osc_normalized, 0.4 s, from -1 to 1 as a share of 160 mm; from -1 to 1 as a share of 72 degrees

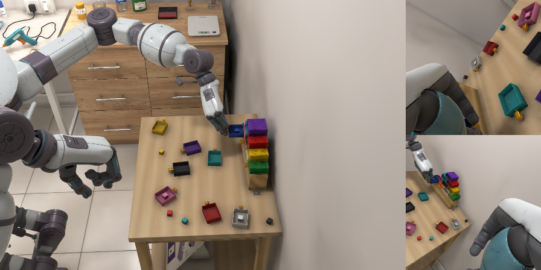R 545 -315 1208, 0 0 -100, 91 42 0, 11, tips 21 35 153, 23 80 154, 9 54 92. L 859 178 901, 44 -9 -89, -4 99 -12, 0, tips 21 -44 153, 24 -73 155, 9 -56 79. Base. Camera 744 -831 1834, 3 72 -69, 100 -5 -1

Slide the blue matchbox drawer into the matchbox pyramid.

[0.000, 0.000, 0.000, 0.000, 0.000, 0.000, 0.80, 0.000, 0.000, 0.000, 0.000, 0.000, 0.000, 0.000, 0.000, 0.000, 0.109, -0.014, 0.003, -0.019, 0.000, 0.030, 1.00, 0.000, 0.000, 0.000, 0.000, 0.000, 0.000, 0.000, 0.000, 0.000, 0.000, 0.000, 0.000]
